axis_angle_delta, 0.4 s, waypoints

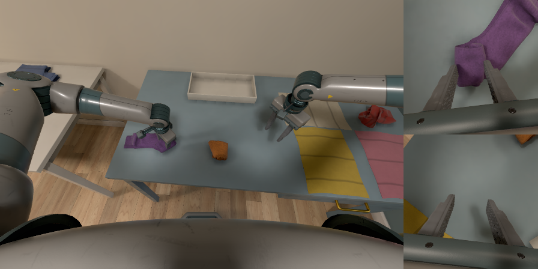R 503 -313 988, 1 0 -100, 84 55 1, 60. L 521 186 877, 14 15 -98, 69 69 20, 49. Base. Head 0 58. Camera 125 -1 1582, 53 0 -85, 0 -100 0

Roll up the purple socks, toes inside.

right position: 0.0 0.0 0.0; rotation: 0.76 -0.65 -0.01 0.1
left position: -1.0 -1.5 -2.1; rotation: 0.41 -0.51 -0.75 10.0; gripper: 4.5
base: 0.0 0.0 0.0
head: 0.1 0.0
